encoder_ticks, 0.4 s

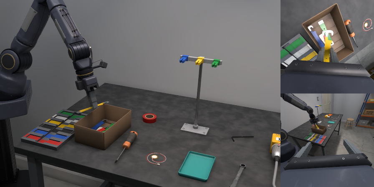R joints -6 9 -7 110 59 65 64, 424 -59 332, 16 93 -32, 99 -15 5, 110. L joints 61 12 23 105 -35 40 89, 358 526 124, 17 20 -96, 93 29 22, 18. Torso joints 485. Camera 1640 459 715, -90 18 -39, 19 98 2
1981,2154,1964,3298,2724,2791,2780,110,2743,2181,2309,3248,1651,2499,3063,18,485

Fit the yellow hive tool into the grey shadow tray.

1981,2155,1964,3298,2724,2791,2780,110,2766,2126,2332,3350,1674,2442,2885,0,485
